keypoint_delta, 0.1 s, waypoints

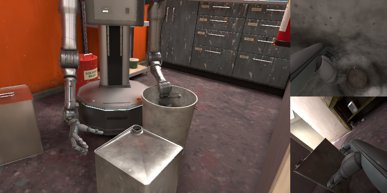R -220 618 816, 93 18 -32, -33 -2 -95, 114, tips 18 -13 147, 25 124 148, 5 125 149, -15 125 145, -33 123 122. L 184 710 1198, -3 95 -31, -26 -31 -91, 60, tips 18 -17 148, 25 -94 149, 5 -94 149, -15 -97 144, -33 -98 130. Camera 898, 2 42 91, 100 -5 0

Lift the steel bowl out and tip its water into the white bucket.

R500500499 L500500500502502503499499494t500499500i500501500m500502500r500502500l500501500
